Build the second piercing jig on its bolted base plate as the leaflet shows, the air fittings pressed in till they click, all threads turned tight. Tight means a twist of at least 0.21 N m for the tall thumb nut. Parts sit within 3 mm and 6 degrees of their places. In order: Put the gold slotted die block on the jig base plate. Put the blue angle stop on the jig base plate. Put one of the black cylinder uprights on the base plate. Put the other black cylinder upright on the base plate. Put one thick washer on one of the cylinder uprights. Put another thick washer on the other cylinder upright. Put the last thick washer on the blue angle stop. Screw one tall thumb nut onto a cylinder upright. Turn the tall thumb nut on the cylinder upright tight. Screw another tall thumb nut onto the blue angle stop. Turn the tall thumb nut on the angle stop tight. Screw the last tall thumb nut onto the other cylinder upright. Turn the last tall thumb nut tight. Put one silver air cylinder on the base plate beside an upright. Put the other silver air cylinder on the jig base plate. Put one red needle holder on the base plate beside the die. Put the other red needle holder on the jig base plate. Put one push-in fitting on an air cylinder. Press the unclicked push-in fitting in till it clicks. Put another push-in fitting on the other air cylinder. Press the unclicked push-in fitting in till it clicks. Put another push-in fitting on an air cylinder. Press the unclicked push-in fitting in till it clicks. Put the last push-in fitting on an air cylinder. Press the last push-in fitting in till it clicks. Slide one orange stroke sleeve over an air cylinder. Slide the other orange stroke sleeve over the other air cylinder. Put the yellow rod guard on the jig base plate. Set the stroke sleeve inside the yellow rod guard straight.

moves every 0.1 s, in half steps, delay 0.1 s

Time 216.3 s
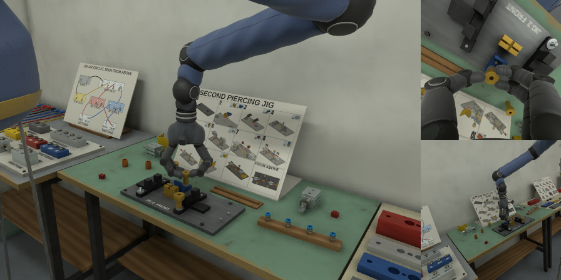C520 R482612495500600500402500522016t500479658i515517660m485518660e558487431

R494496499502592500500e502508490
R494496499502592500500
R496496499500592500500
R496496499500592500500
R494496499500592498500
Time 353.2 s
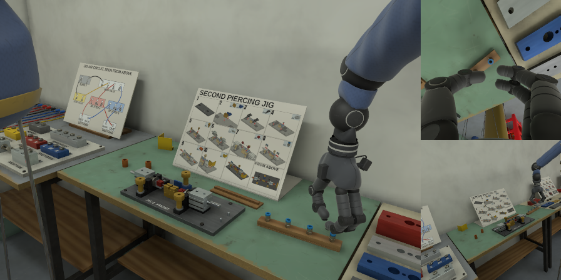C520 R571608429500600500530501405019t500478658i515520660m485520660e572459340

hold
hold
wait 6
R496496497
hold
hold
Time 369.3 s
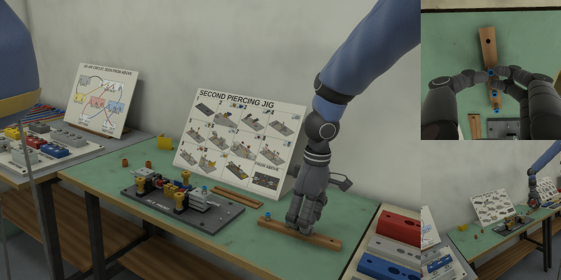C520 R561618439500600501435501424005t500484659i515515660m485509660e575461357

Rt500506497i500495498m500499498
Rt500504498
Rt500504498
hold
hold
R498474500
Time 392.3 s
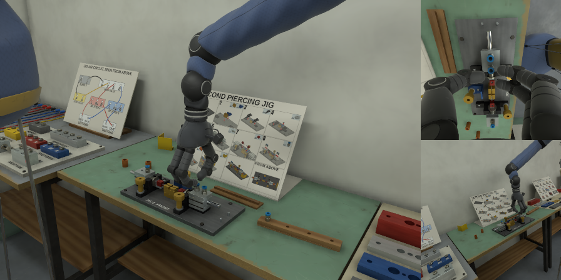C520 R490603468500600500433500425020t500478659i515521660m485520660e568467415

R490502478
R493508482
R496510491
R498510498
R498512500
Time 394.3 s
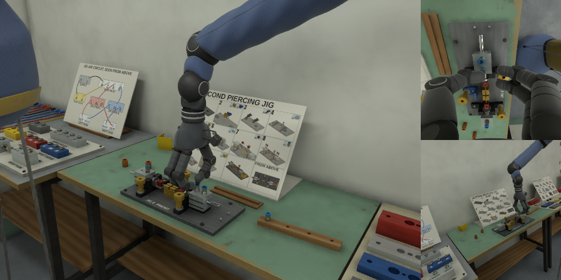C520 R489603464500600500433500425020t500478660i515521660m485520660e569467413

R518464493
R550474485
R582488477500498500500
R603496472e526480385
R613498470500498500500e517482385
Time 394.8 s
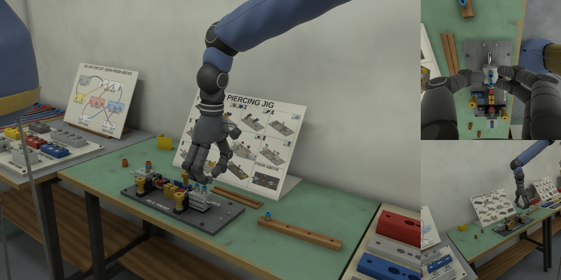C520 R503597461500600500434500425020t500478659i515521660m485520660e573463399

R615498471e513486386
R609502472e506492403
R594518477500498498500e503498427
R570536483e502504458
R538544491
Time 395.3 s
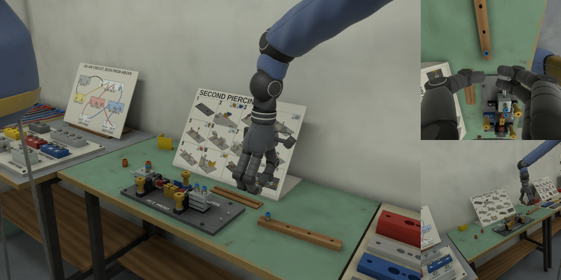C520 R533601453499600500435499424020t500478659i515521660m485520660e576460372

R513540496
R500520498
hold
hold
hold
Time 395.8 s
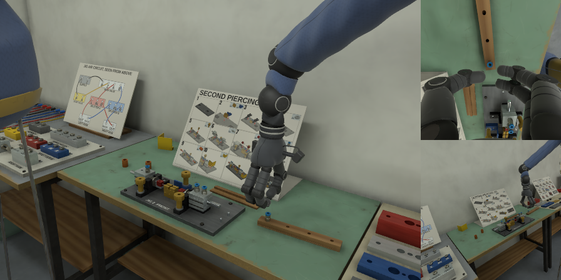C520 R537608452500600500435500424020t500478659i515521660m485520660e576461372

hold
hold
R498498500
hold
hold
R500520500502500500500t500501500i500499500m500498500
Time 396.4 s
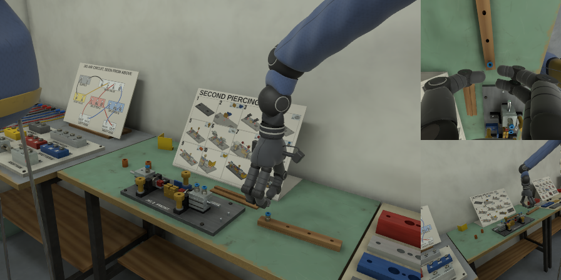C520 R537608452500600500435500424020t500478659i515521660m485520660e576461372

R504544503t500501499m500498499
R502546502t500505497i500496498m500495497
R500536500t500501500i500499500m500499500
R498518498t500504499i500496499m500496499
R496504497t500500501i500500501m500500501
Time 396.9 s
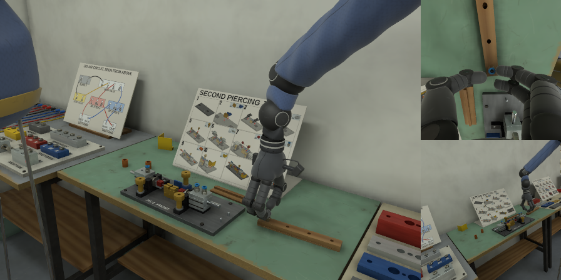C520 R538618453500600500435500424014t500481657i515518659m485517659e575465376

Rt500504499i500497499m500497499
Rt500498501i500501501m500502501
Rt500502501i500497501m500497501
Rt500503501i500496501m500496501
Rt500504501
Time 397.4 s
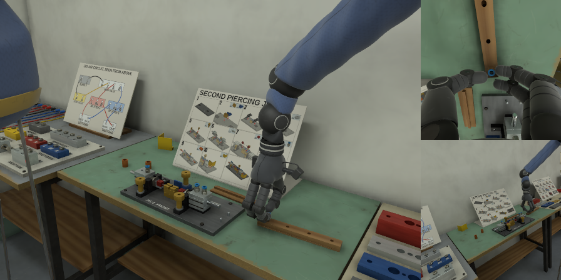C520 R537619453500600500435500424011t500482658i515517660m485516660e575465376

Rt500504500i500495500m500495500
Rt500499500i500500499m500495500
Ri500500499m500495500
Rt500502499i500498499m500500499
Rt500504498i500496499m500500499
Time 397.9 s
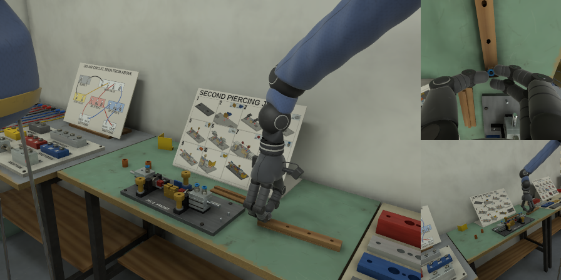C520 R537619453500600500435500424005t500484659i515515660m485508660e575465376

Rt500505498m500500499
Ri500495498m500499499
hold
Rt500504498i500494498
hold
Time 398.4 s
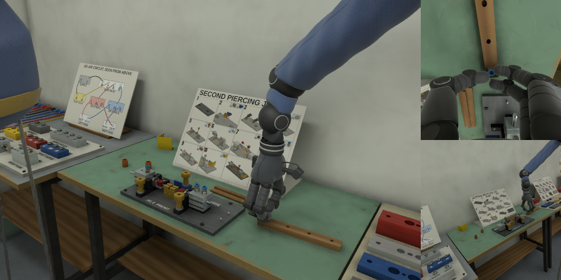C520 R537619453500600500435500424003t500486659i515514661m485508658e575465376

hold
R498474498
R496450499
R489428502
R480414508e501476484
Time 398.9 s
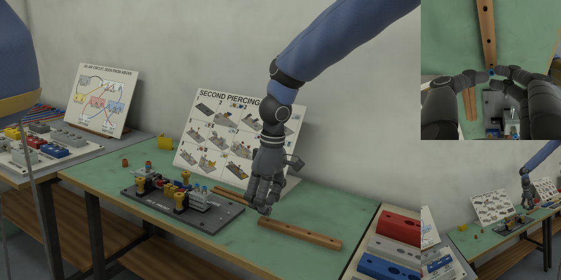C520 R537612453500600501435501424003t500486659i515514661m485508658e576463373

R453414524e501476514
R426426539
R405454549
R394478555496500501500
R390494557496502501500e487502626
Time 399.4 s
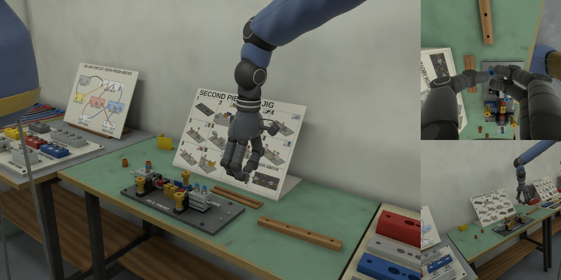C520 R519594462500600501435501424003t500486659i515514661m485508658e576459381

R390496557
R390496557
R390496553500500502500
R392496553e458508618
R392498553
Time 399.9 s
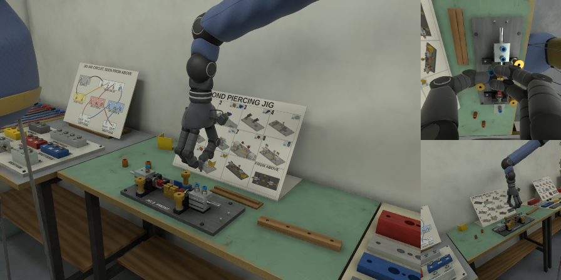C520 R489594478499600499434499424003t500486659i515514661m485508658e568462417

R392496557498502502500
R390496555
R390496555e433510608
R394500553
R408512548
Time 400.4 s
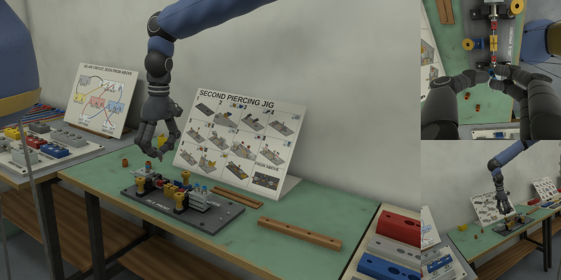C520 R459593495498600498434497425003t500486659i515514661m485508658e551465451

R426526537
R457538521
R485542505
R496526497
Re503502496
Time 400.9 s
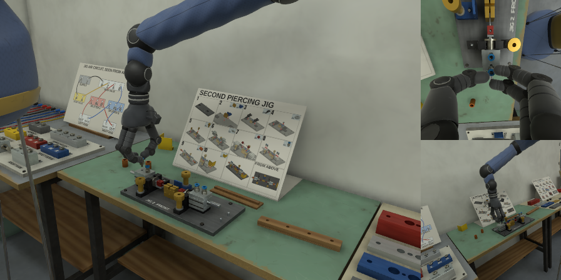C520 R446603501498600497434497425003t500486659i515514661m485508658e538472466

hold
hold
hold
hold
hold
hold
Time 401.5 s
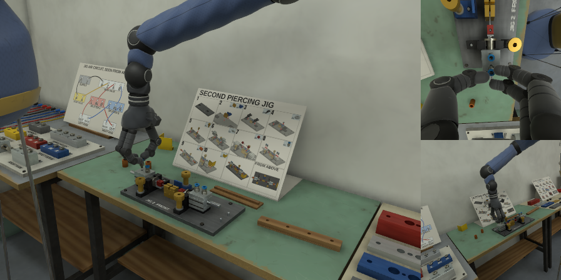C520 R446603502498600498434497425003t500486659i515514661m485508658e538472466

hold
hold
R498500500
R498502498500502498500
R498502498
R498502498
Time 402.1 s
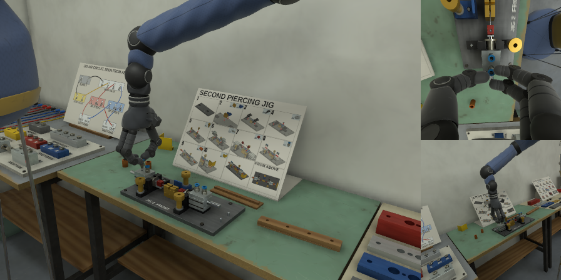C520 R446604501498600498433498425003t500486659i515514661m485508658e538473466

R496502497
R496502499
R498500500
R498502498
R498504498
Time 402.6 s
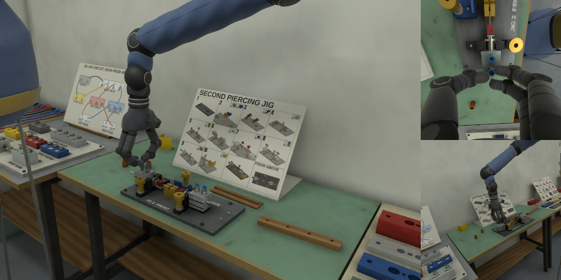C520 R446605502499600498433498426003t500486659i515514661m485508658e538474466

R498498498
hold
Ri500494496
hold
R496498499
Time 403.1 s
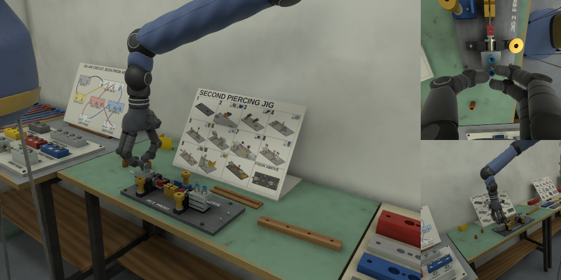C520 R446605501499600498433498426003t500486659i515514661m485508658e538474466

hold
hold
R498494498
R498492498
R498492500
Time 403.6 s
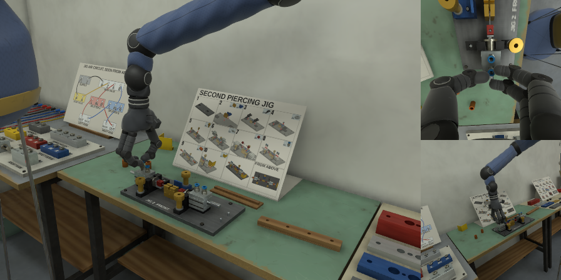C520 R446605501499600498433498426003t500486659i515514661m485508658e538474466

hold
R496496499
hold
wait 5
R498498498502500500500
R498498498509500506500
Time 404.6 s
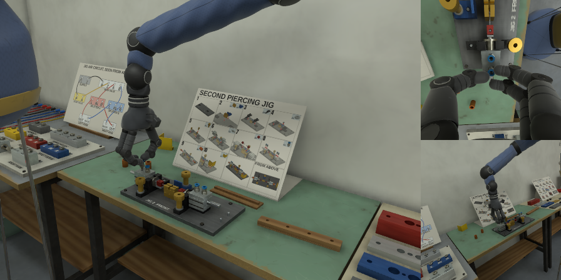C520 R446604501499600498433498426003t500486659i515514661m485508658e538473466

R496498497512498510500
R498500498509500508500
R498502498
R496502499502500500500
R496502501
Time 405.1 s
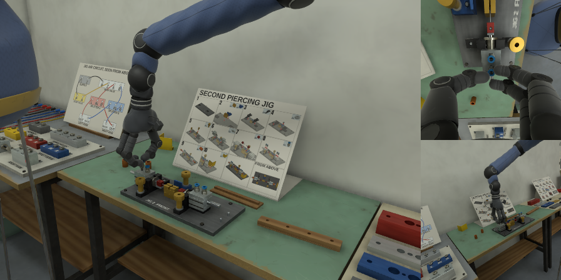C520 R446604501493600505433499425003t500486659i515514661m485508658e543475460

R496502499
R498502498
R498506498
R498506498
R496502499
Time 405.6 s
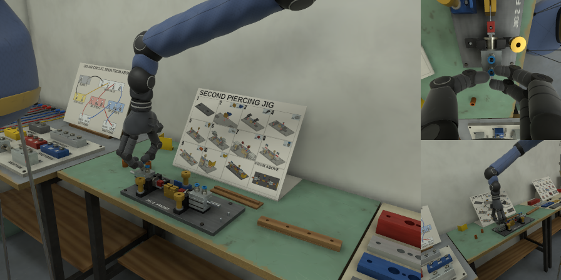C520 R446606502493600505433500425003t500486659i515514660m485508658e543476460

hold
hold
R498498498i500494497
Rt500502499i500497499
Rt500499500i500501500
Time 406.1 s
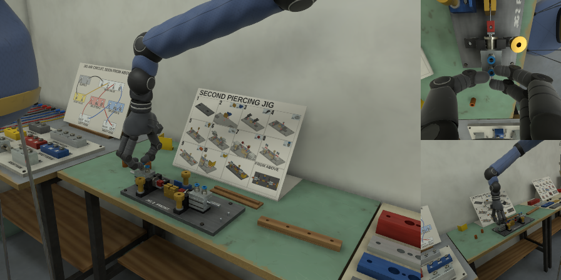C520 R446606502493600505434500425003t500486659i515514660m485508658e543476460

Rt500498500i500502500m500502500
Rt500497500i500503500m500504500
Rt500496500i500504500m500505500
Rt500494500i500506500m500510501
Ri500503500m500509501
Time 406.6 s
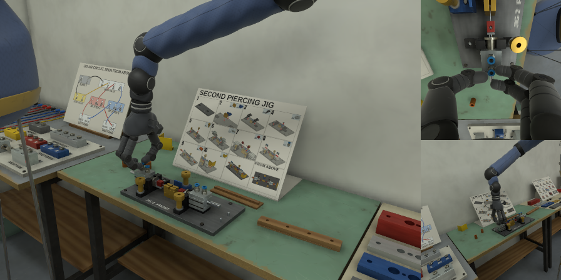C520 R446607501493600505434500425009t500483659i515517660m485511658e543476460

hold
Rm500503501
hold
hold
Rm500501500
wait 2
R496490499497500495500
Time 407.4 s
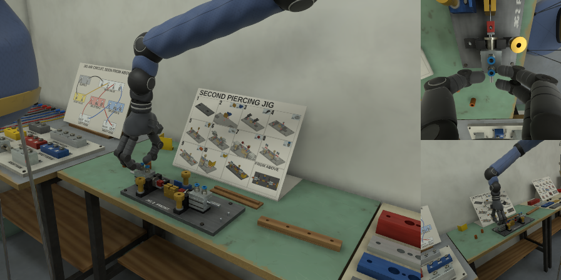C520 R446607501493600505434500425020t500478659i515521661m485520660e543476460

R496478499494500491500
R495474495494500489500
R493482482496500491500
R492492476497500495500
R494502477
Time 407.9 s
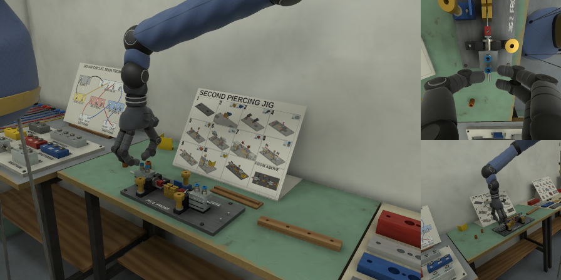C520 R445603498500600501433501425020t500478659i515521661m485521660e538473466

R495508485
R497512493
R498512500
R498512500e500506498
R496516497e500508498
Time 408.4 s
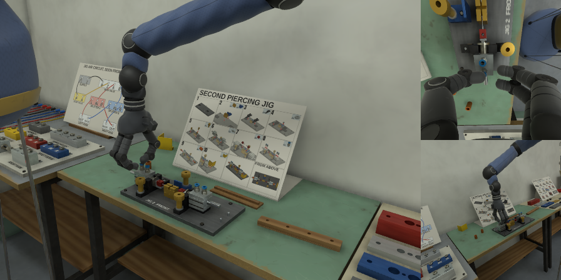C520 R445605497500600501433501425019t500479657i515521661m485521660e538475466

R496520497e501514496
R497520495t500498504e501512496
R497518495t500498505e501512496
R497510495t500497507
R495498493t500496507
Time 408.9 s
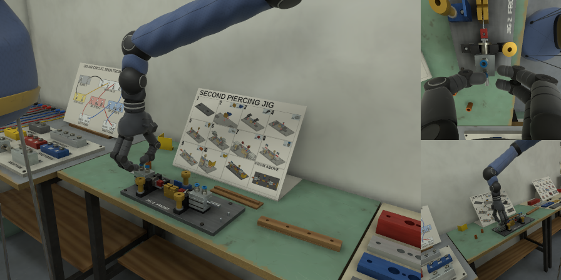C520 R445606497501600502433502426017t500481654i515521661m485521660e537475466

R495490493t500495508
R495484495t500495506
R496484497
R498490498t500499500
R498494498t500502497
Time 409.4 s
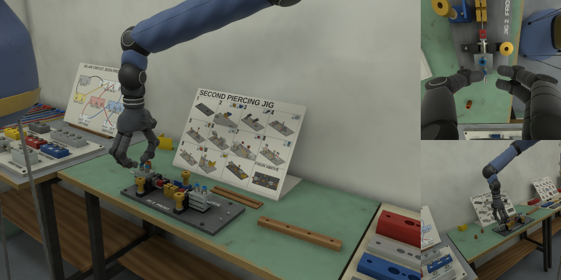C520 R445603497500600501433501425023t500475663i515521661m485521660e538474466

hold
Rt500501497
R496486501t500495498i500506499m500505500
R495468505502498502500t500495499
R486466522504492513500
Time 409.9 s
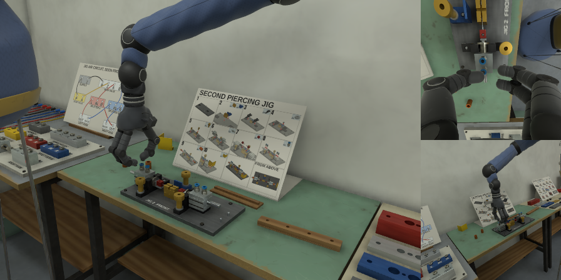C520 R444601497500600501434501425026t500475658i515523660m485523660e538473466

R473482544507486526500i500502500m500502500
R466494565511480537500e543518443
R460498582514478545500e539526442
R457498590513478549500
R456500592511478551500
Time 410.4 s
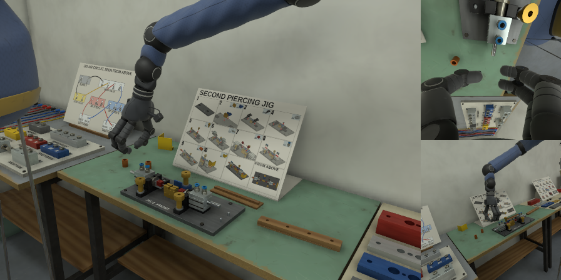C520 R436597514470595506448489415031t500472658i515526660m485526660e546474456

R456502592509480550500
R456504592507482552500
R461520580504484545500
R470544564503488537500
R478554541501494525500e464556520
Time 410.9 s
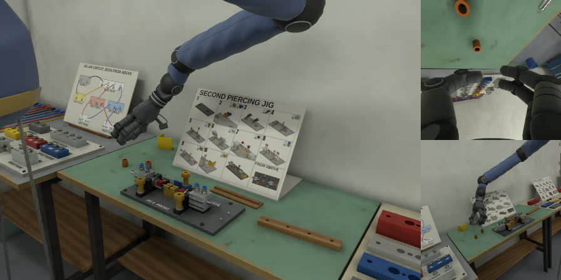C520 R424600538432574501472476407031t500472658i515526660m485526660e543487456

R488550518502500513500e475540512
R495534505
hold
R496500497502500500500
hold
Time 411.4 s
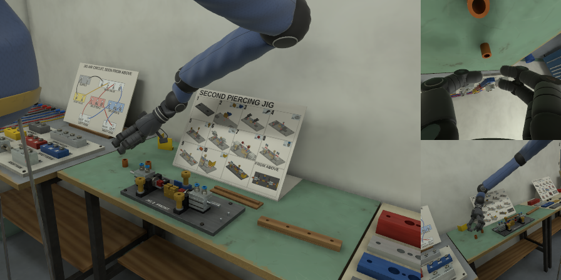C520 R422610542426567500476474406031t500472658i515526660m485526660e537496459

hold
hold
R498498500
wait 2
R496524499t500501500
R496548499498502500500t500504499i500498499m500498499
R496550499t500502500i500498500m500498500
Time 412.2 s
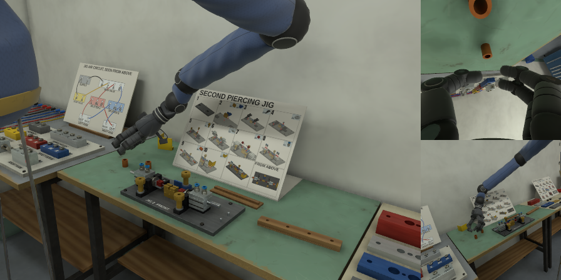C520 R422612542426567500476474406031t500473658i515526660m485526660e536497459

R498540500t500503499m500498499
R496522497t500505498i500496499m500495499
Rt500498501i500501501m500500501
Rt500498502i500500501m500501501
hold
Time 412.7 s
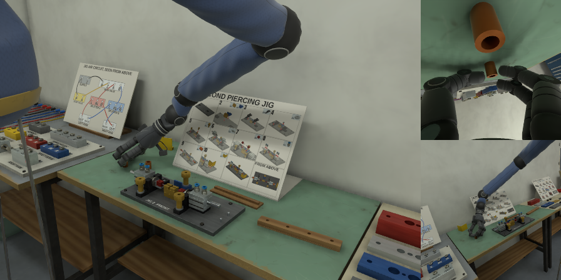C520 R422621542426567500476473407023t500477657i515523659m485522659e533503460

Rt500503500i500496500m500496500
Rt500505500i500495500m500495500
Rt500505500i500495500m500495500
Rt500504500i500495500m500495500
Rt500503500i500496500
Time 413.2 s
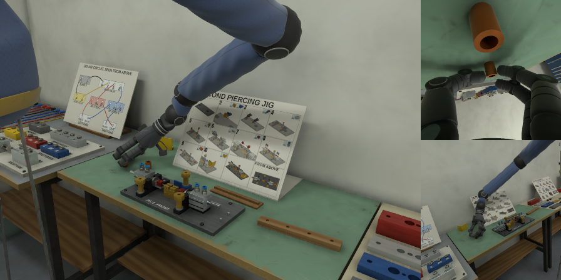C520 R422621542426567500475473407017t500480659i515519660m485519660e533503460

Rt500499499i500499499m500500499
Rt500501498i500498498m500499499
Rt500504496i500496497m500497498
Rt500506497i500495498m500496498
Ri500494498m500495498
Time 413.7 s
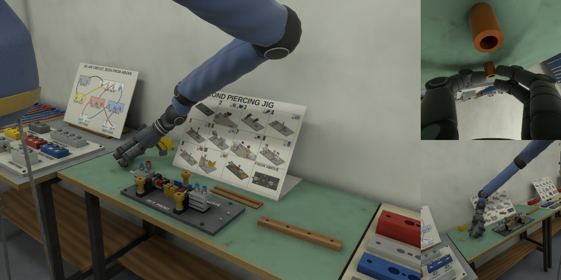C520 R422621542426567500475473407013t500481657i515518659m485515659e533503460

Rt500505498
Ri500493498
Rt500505498
Rt500506498i500492497m500499500
hold
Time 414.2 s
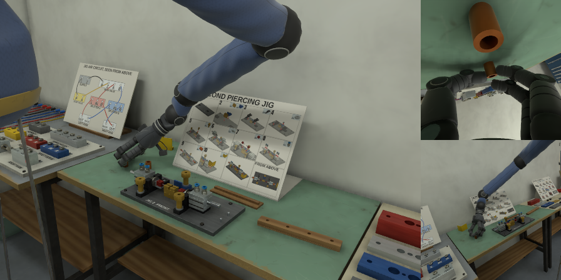C520 R422621542426567500475473407010t500482657i515518660m485511657e533503460

R498494500t500505498i500492497m500499501
R498474498i500493498m500500501
R499454496499502496500t500503499m500501501
R501456484498506479500t500502499i500494498
R504470470494512464500i500495498m500502501
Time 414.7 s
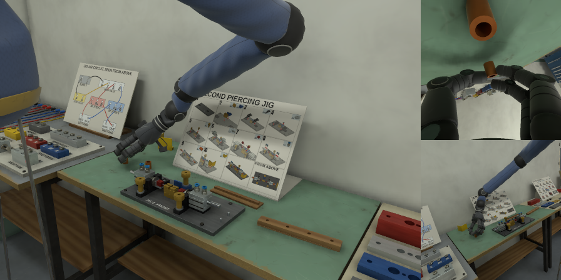C520 R422617541427568501474473407009t500482658i515518661m485511658e535500459

R505484460490516453500t500501499m500502501e497448528
R504492458485518448500t500501500i500496498m500502501e477446549
R504494458481520448500m500502501
R506496458479520447500
R505496460475520447500
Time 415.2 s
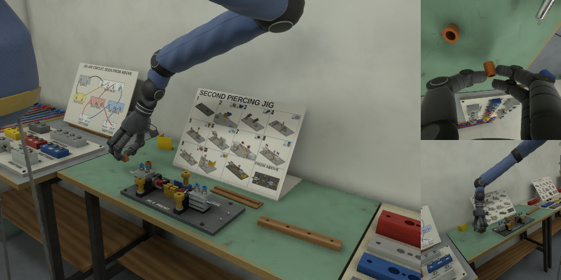C520 R424613531460592501450479416012t500481659i515517661m485513659e533487467

R505496460471522448500t500503498
R507496461469522449500i500496498m500499499
R505498460466522451500t500504498e380484585
R504498466465522457500i500495498e374470584
R504502468468522464500t500504498m500498500e378464575
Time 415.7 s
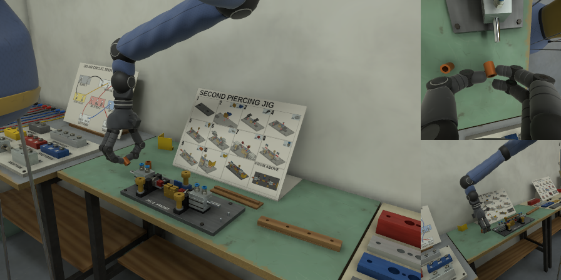C520 R428613520502598480427487433012t500481659i515517660m485513659e509481488

R509508475477516473500t500504498i500494498e407470552
R514514480485508483500m500499500e437482531
R508510487491504492500e466492516
R503502494t500503499i500495498m500501500
R498498498500500498500t500502499i500496498
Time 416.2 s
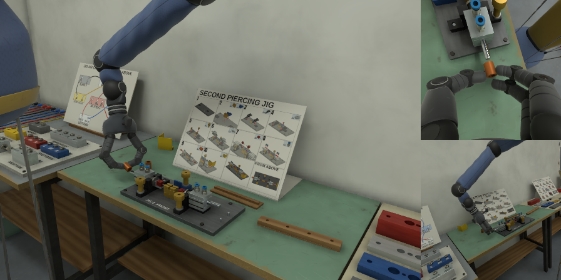C520 R431616513517590461417492445010t500481659i515517661m485512659e490474500

hold
Rm500501500
Rt500502499
hold
hold
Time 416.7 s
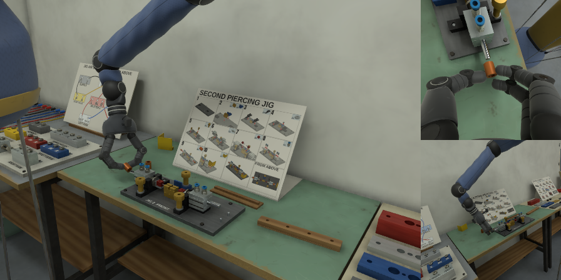C520 R431616513518590461417492445011t500481659i515517661m485513659e489473500

hold
hold
hold
R498498498
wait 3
R500496498500502500500
R503496494498504500500e498494502
R504498491498504498500e496488501
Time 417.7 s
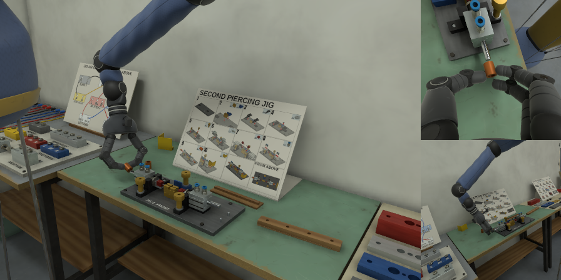C520 R431616513517590460416492446012t500481659i515517661m485513659e490474500

R501498492e493486505
R501498494e495484503
R503498496e498492502
R500498498
R499502496
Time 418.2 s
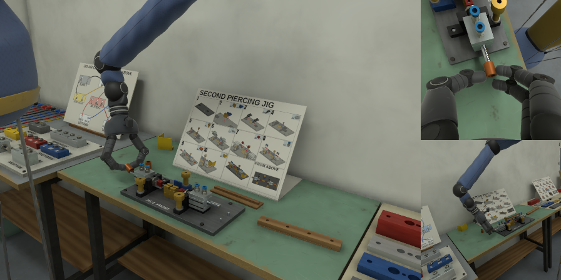C520 R433616512517590460415493447012t500481659i515517661m485513659e489470501

R499502496
R499504496
R499504496
R499502496
R499502496
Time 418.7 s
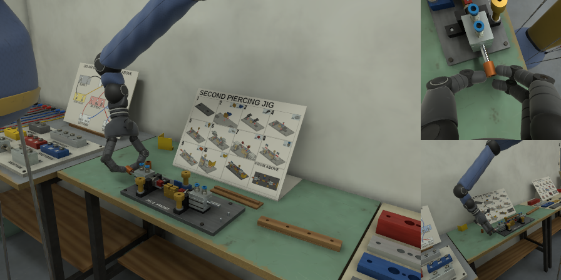C520 R433618511517590460415493447012t500481659i515517660m485513659e489471501

R499504496
R501504496
R503502496t500503499
R503498494
R505498493
